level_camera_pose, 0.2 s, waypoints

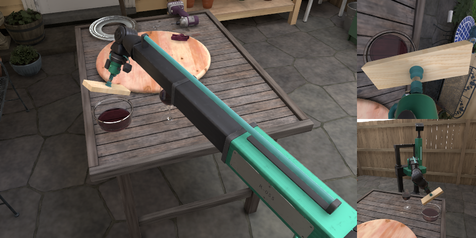R -267 673 944, -40 84 -37, -62 -54 -56, 0. Camera 869, 0 67 75, 100 1 0
R433668486460584463438446444000

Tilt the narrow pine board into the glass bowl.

R426672483456581461440441446000
